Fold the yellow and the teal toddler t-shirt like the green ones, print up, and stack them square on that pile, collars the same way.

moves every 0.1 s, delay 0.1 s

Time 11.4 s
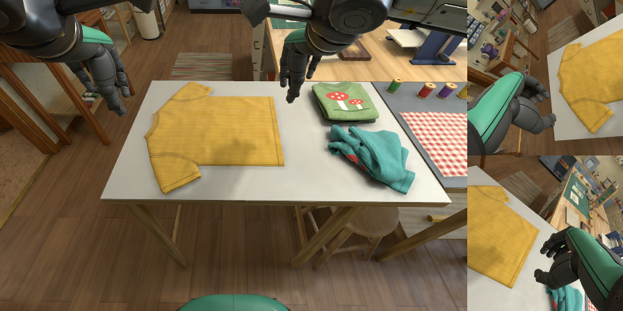C551 R528564340500600505499495600032t515524624i521570625m504571625r488572622l473573609e607526281 L455556323498600505527505404032t515476624i521430625m504429625r488429622l472427609e396482247 E500546

R502532496501500500500 L510536495501496500500e502515532
R502532496501500500500 L508537495501495500500e501520534
R501533496501500500500 L506538494501495500500e501524533
R501532497501500500500 L504537494501494500500e502527532
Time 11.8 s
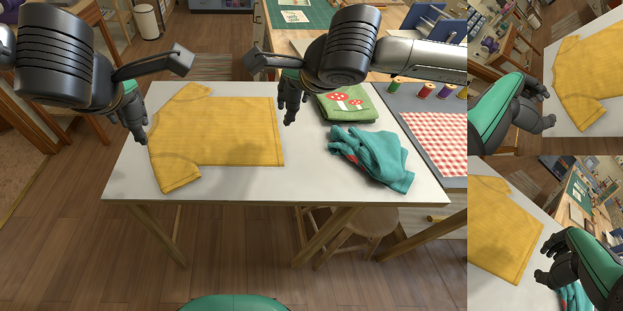C551 R529577339500600506499494600032t515523624i521570625m504571625r488572622l473573609e609531280 L459572322497600506533507406032t515477624i521430625m504429625r488429622l472427609e397488261 E500546

R501532497502500500500 L504538493501494500500e503528531
R501532496 L503538493501493501500e509525531
R501533496 L503539493501493501500e517521531
R500533496501500500500 L503539493501493501500
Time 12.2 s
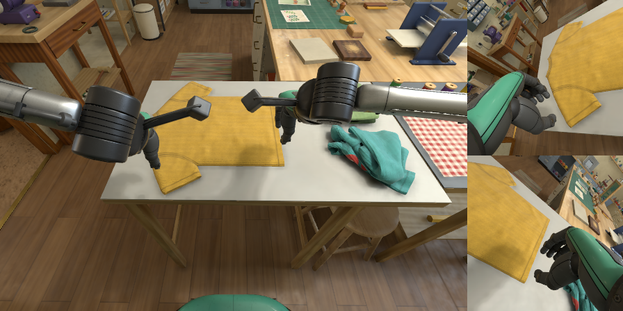C551 R530590338500600508499492600032t515523624i521570625m504571625r488572622l473573609e610536279 L460587319496600508542509410032t515477624i521430625m504429625r488429622l472427609e399499273 E500546

R500530497502500500500 L503537494501493501500e517520527
R499527497 L502533494501494500500e512528522
R499521498501500501500 L502526495501495500500e506524516
R499516498 L501518496501496500500e506517511
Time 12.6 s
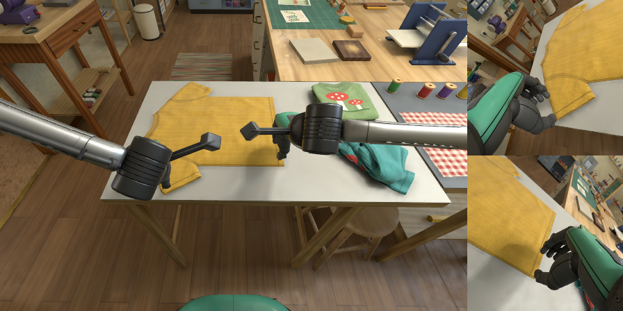C551 R529603336500600510499490600032t515523624i521570625m504571625r488572622l473573609e609542279 L462602317495600509550510414032t515477624i521430625m504429625r488429622l472427609e405508284 E500546

L500510498
R500501499
hold
hold
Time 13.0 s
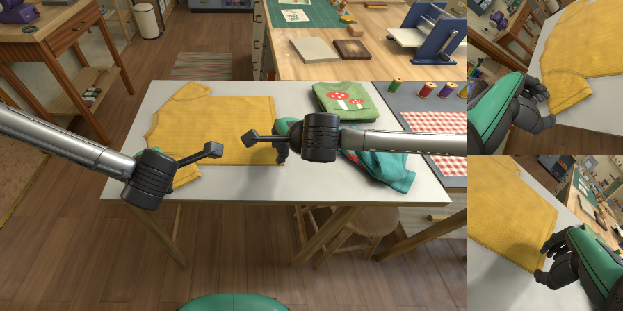C551 R529605336500599510499490599032t515523624i521570625m504571625r488572622l473573609e609543279 L462605316495599509552511415032t515477624i521430625m504429625r488429622l472427609e407512287 E500546

hold
hold
L500494501
L500488503
L500481504
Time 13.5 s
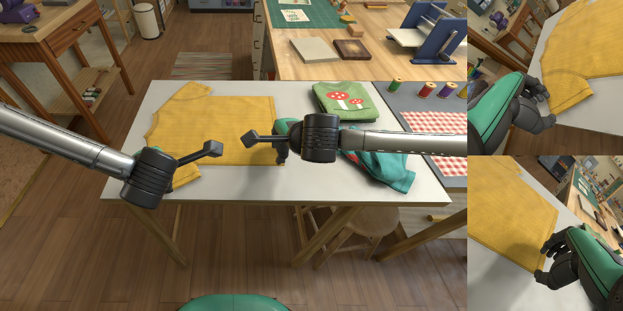C551 R529605336500599510499490599032t515523624i521570625m504571625r488572622l473573609e609543279 L462604316495599509552510415032t515477624i521430625m504429625r488429622l472427609e407511287 E500546

L501477505
R500500500 L501474506
L500474506
L500478505
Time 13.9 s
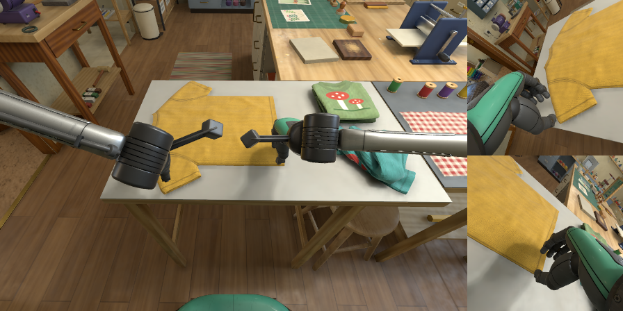C551 R529605336500599510499490599032t515523624i521570625m504571625r488572622l473573609e609543279 L462595319495599509552510415032t515477624i521430625m504429625r488429622l472427609e405507284 E500546

L500484504
L500492502
L500497501
hold
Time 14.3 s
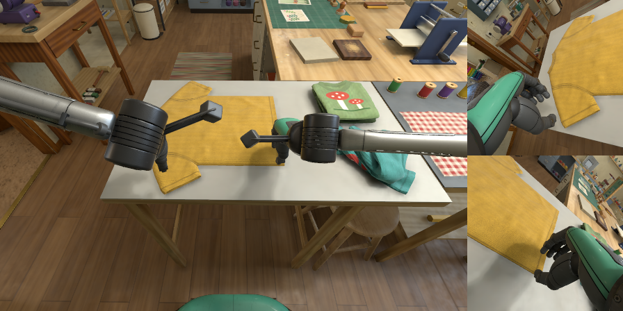C551 R529605336500599510499490599032t515523624i521570625m504571625r488572622l473573609e609543279 L462589320495599509552510415032t515477624i521430625m504429625r488429622l472427609e403504281 E500546

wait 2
L497499500500500501500
L492498502
L487496504500499502500
L482495505501499503500e492494490
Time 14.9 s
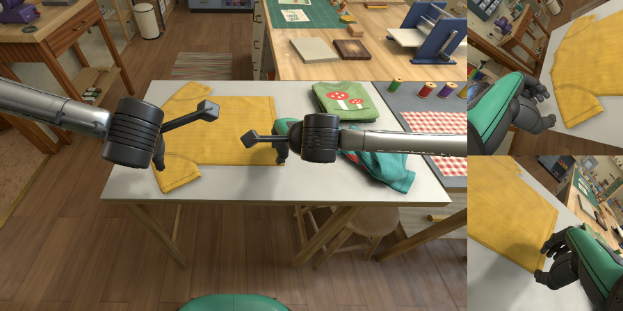C551 R529605336500599510499490599032t515523624i521570625m504571625r488572622l473573609e609543279 L460588321494599509552511415032t515477624i521430625m504429625r488429622l472427609e402504280 E500546

L476494505501498504500e491492487
L472492506501498504500e488491483
L468491506500497505500e486493481
L464490505500497505500e484494477
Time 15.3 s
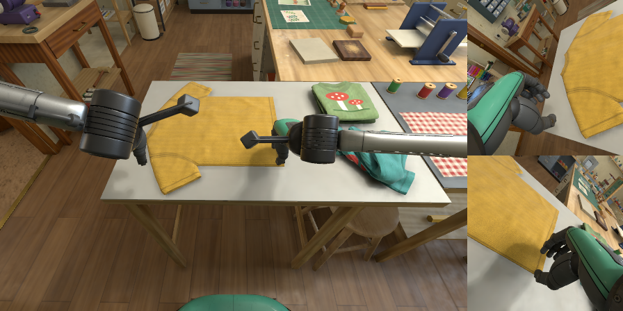C551 R529606336500599510499490599032t515523624i521570625m504571625r488572622l473573609e609543279 L449586323488599510554515417032t515477624i521430625m504429625r488429622l472427609e398502275 E500546

L461490503499497504500e481495472
L460490501499497504500e479496469
L460490498498498503500e480501467
L462493496498498502500e480504466
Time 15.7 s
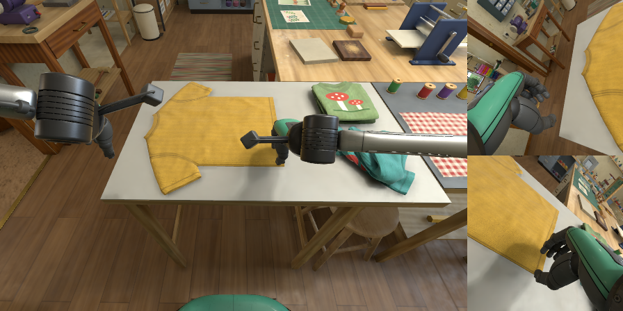C551 R529606336500599510499490599032t515523624i521570625m504571625r488572622l473573609e609543279 L433582324482598508556517419032t515477624i521430625m504429625r488429622l472427609e390500263 E500546

L465495494497499501500e480508466
L469498492497500499500e481513466
L474501491497501498500e481517466
L480505490497501496500
